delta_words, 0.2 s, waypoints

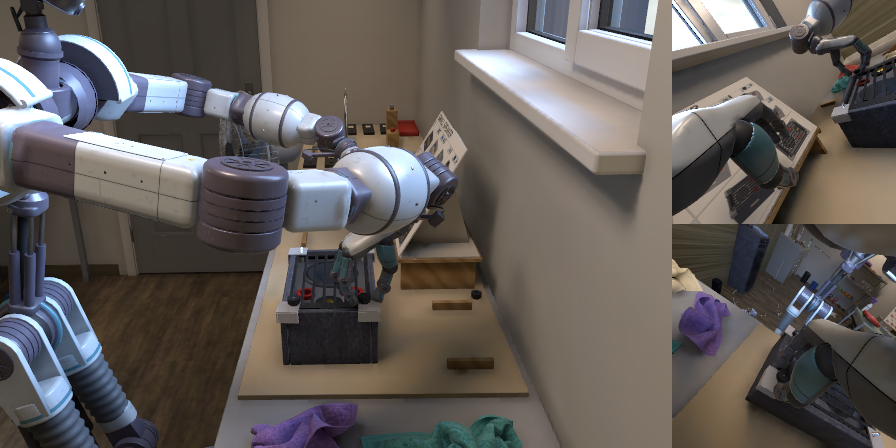R 42 582 1107, -3 100 -1, -100 -3 -3, 28, tips 21 34 153, 34 82 155, 8 82 154. L 93 554 1548, 31 88 -35, -57 47 67, 58, tips 22 -18 153, 34 -97 155, 9 -97 155. Base. Camera 1588, -1 37 93, 100 3 0

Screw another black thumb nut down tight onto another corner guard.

R up 2 cw 1 close 8t501505500i500494500m501496500 L right 0 tipaway 0 open 1t500500500i500500500
